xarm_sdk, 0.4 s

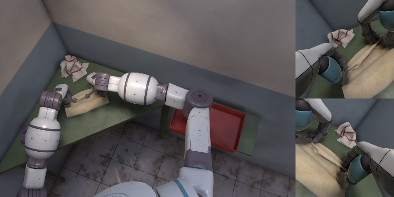R 826 -72 20, -4 -1 -100, 98 20 -4, 18, tips 21 39 153, 30 76 154, 6 78 154. L 824 96 19, -5 1 -100, -98 18 5, 0, tips 24 -54 148, 30 -73 152, 6 -74 151. Base. Camera 111 -87 1286, 40 -16 -90, -38 -92 0
right.set_servo_cartesian([825.8, -72.3, 20.3, -177.8, 0.2, 101.8])
right.set_gripper_position(126)
right.move_thumb(21.4, 39.2, 153.2)
right.move_index(29.7, 76.2, 153.8)
right.move_middle(5.6, 78.4, 153.8)
left.set_servo_cartesian([824.4, 96.2, 18.6, 177.2, 0.0, -100.6])
left.set_gripper_position(0)
left.move_thumb(23.5, -53.7, 147.9)
left.move_index(29.8, -72.7, 152.0)
left.move_middle(6.2, -73.8, 151.3)
base.move(0.0, 0.0, 0.0)

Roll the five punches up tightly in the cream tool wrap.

right.set_servo_cartesian([825.0, -73.6, 16.2, -177.7, 0.2, 101.8])
right.set_gripper_position(0)
right.move_thumb(23.1, 56.8, 148.3)
right.move_index(29.7, 66.8, 150.9)
right.move_middle(5.6, 73.4, 152.8)
left.set_servo_cartesian([823.0, 97.2, 16.5, 177.2, 0.0, -100.6])
left.set_gripper_position(14)
left.move_thumb(22.2, -49.3, 150.5)
left.move_index(30.0, -71.4, 152.3)
left.move_middle(6.2, -74.2, 152.6)
base.move(-0.1, 0.1, 0.0)
